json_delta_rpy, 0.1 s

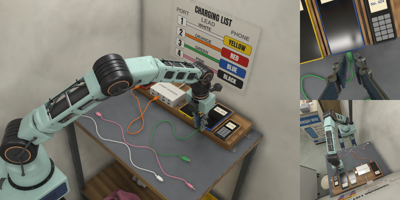R 635 -247 922, 17 0 -98, -2 -100 0, 16. Base. Camera -196 -740 1843, 56 52 -65, 69 -72 2

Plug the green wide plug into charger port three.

{"arm": {"position": {"x": -1.7, "y": 0.6, "z": 6.2}, "rotation": {"roll": -0.4, "pitch": 0.3, "yaw": -2.0}}}
